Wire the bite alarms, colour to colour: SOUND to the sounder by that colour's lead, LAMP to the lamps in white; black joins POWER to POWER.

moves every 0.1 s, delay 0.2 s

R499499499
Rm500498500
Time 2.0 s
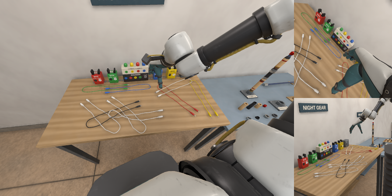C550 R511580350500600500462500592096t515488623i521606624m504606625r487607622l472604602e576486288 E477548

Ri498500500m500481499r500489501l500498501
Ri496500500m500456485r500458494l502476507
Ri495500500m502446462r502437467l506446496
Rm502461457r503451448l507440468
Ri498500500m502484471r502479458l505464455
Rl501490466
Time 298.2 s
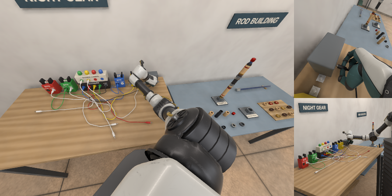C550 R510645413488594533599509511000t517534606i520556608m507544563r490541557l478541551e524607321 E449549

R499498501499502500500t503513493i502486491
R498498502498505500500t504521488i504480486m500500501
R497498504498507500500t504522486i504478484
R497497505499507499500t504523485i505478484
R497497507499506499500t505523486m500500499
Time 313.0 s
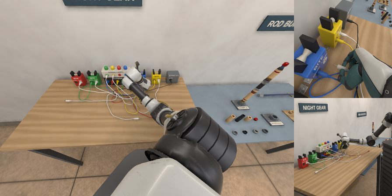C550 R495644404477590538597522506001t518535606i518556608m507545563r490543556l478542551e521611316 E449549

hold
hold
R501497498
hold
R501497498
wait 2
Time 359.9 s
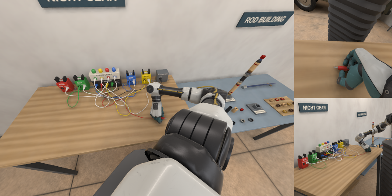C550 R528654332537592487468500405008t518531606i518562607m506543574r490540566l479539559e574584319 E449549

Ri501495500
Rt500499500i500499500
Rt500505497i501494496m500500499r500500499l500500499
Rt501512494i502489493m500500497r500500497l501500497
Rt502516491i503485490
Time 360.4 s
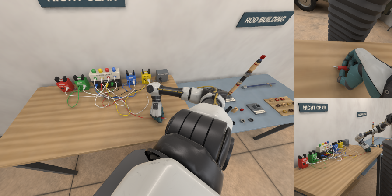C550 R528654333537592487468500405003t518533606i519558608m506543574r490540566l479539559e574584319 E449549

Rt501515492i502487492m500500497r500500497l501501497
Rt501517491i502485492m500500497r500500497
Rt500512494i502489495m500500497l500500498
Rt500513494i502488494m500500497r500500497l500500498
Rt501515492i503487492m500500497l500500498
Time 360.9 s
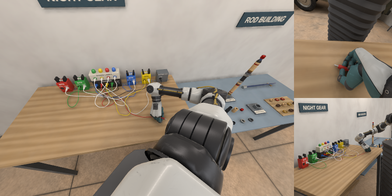C550 R528654332537592487468500405000t519535605i519556607m506544570r490540561l479540555e574584318 E449549

Rt501516490i503485491m500500497r500501497l500501498
R497494499t501515492i503486492m500500497l500501498
R492484499499501499500t501513493i503488493
R480473499499507498500t500511494i502490494m500501498r499501499l500501499
R463465499500517498500t499506496i501494497r499501499l500501499
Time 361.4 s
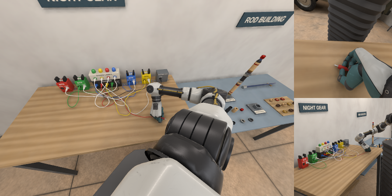C550 R528654332537592487468500405000t519535606i519556607m506544565r491541557l479540552e574583319 E449549

R451467498501526499500t499504497i501496498m500501499
R446475498501533500500t500505497i501495498r500501499
R446484498501536500500t500506497i501493497
R445489499500538500500t500507496i501492496
R445492499500536500500t501508496i502491495
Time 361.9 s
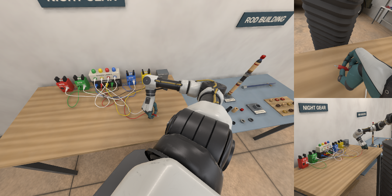C550 R511641331533591477442501419001t518535606i519557608m506545563r490542556l478542551e571578323 E449549

R446494498499534501500t501510495i502490495
R453495497500527502500t500511494i502489494
R465496497501518502500
R477497497502510502500i502490494
Rt500507496i501493496r500501500
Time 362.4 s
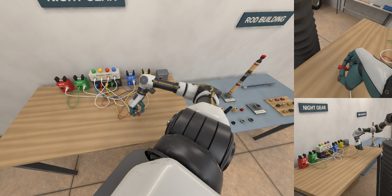C550 R486637330516591462408501461001t518535606i519556608m506545563r490543556l478542551e568585322 E449549

Rt500504498i501496498
hold
hold
hold
hold
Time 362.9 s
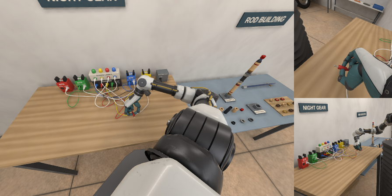C550 R480637330512592463405500470001t518534606i519556608m506545563r490543556l478542551e567589321 E449549

B501501500
B505505501
B510510502
B516516502
R495499500500500499500 B521522503
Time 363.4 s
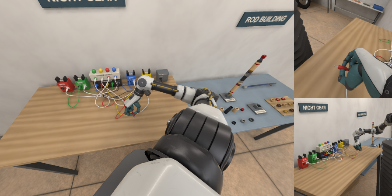C550 R480636330511592463405499470001t518534606i519556608m506545563r490543556l478542551e567588321 E449549

B526528504
B531533505
R499499499 B536537506
B539540506
B542544507
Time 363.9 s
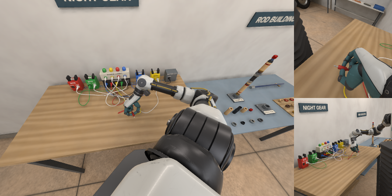C550 R479636330512592463405500470001t518534606i519556608m506545563r490543556l478542551e568589321 E449549

B545547507
B548550508
B550552508
B552554508
B552554508
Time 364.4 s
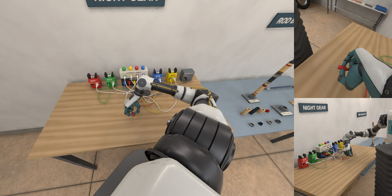C550 R480636330512592463405500470001t518534606i519556608m506545563r490543556l478542551e570589321 E449549

B552555508
B551554508
B550552508
B549551508
B546548507
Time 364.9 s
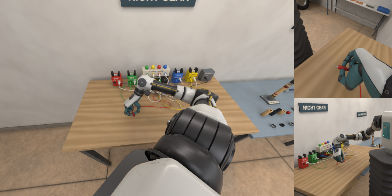C550 R480636330512592463405500470001t518534606i519556608m506545563r490543556l478542551e571589321 E449549

B544545507
B540541506
B537538506
B532533505
B527528505
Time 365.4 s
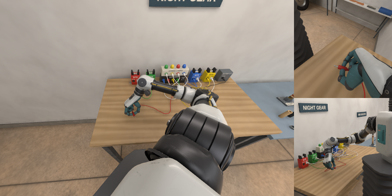C550 R481637330512592463405500470001t518534606i519556608m506545563r490543556l478542551e571589321 E449549

B522523504
B517518503
B512513501
B507507501
hold
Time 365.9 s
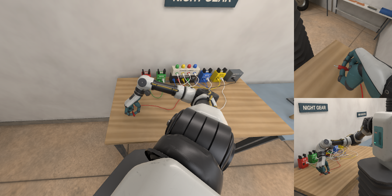C550 R481637330512592463405500470001t518534606i519556608m506545563r490543556l478542551e569588321 E449549

hold
hold
hold
hold
hold
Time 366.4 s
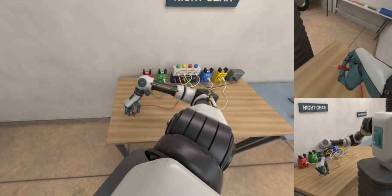C550 R480637330512592462405500470001t518534606i519556608m506545563r490543556l478542551e567589321 E449549

hold
hold
hold
R499491505502503497500
R498483512503508493500
R495482522505517489500
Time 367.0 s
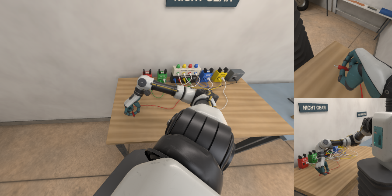C550 R480636330512592463405500470001t518534606i519556608m506545563r490543556l478542551e567589321 E449549

R493488528505526486500
R492495529506533486500
R493499528506535488500t501505497i501495497
R495501527506536490500t501506497i501494497
R497501526506537491500t501507496i501493496
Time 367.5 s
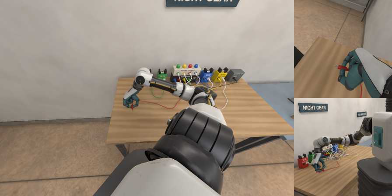C550 R478631342516592464402520507001t518534606i519556608m506545563r490543556l478542551e565587323 E449549

R499501526506537492500t501509496i501492496
R500501525506538494500t501510495i502491495
R503500524507537495500t501511494i502490494
R505499523507537496500
R507498523507537498500t501512494i502489494
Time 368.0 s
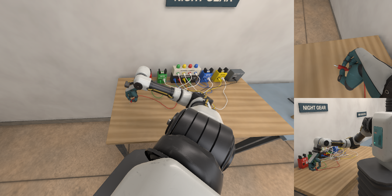C550 R477632355506594465427528563001t518535606i519556608m506545563r490543556l478542551e563594320 E449549

R509498522507538500500
R511498522508538501500
R512498520508537501500
R514498520507537502500
R515498519507537503500
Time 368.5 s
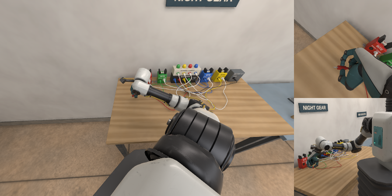C550 R481632366489597478478520596000t517535606i524555607m506545563r490543556l478542551e560601315 E449549

R516499519507538504500
R516501518507538505500t504512493i497489494
R516502517507537505500
R516503517507537505500
R515504516507537505500i502490494
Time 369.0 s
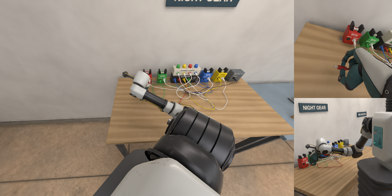C550 R488632377475597500537510592000t518535606i519555608m506545563r490543556l478542551e554609310 E449549

R514505517507537505500
R513507517507538504500
R511508519506538503500
R509511523506538501500t501511494i502491495
R506512528505536499500t501510495i502492496
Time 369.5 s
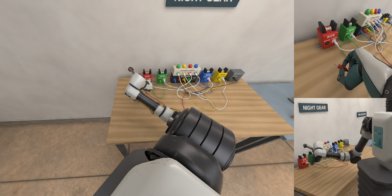C550 R495635386475593526583507555000t520535606i519555608m506545563r490543556l478542551e541616306 E449549

R504515532503530498500t501511494i502491495
R502515534502522497500t500512494i501489494
R502513528500513497500
R501509519i500489493
R501504509
